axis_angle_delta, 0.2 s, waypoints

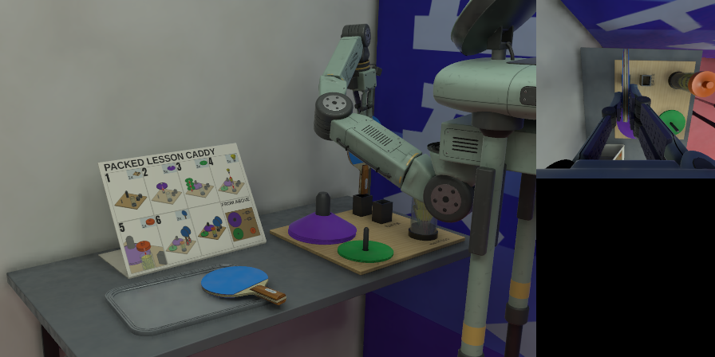R 669 -338 325, -4 -18 -98, -97 23 0, 9. Base. Camera -317 1322 643, 61 -75 -26, -77 -63 0

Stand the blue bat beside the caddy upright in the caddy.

position: 0.0 0.1 -1.2; rotation: 0.63 -0.09 0.77 0.3; gripper: 0.0
base: 0.0 0.0 0.0
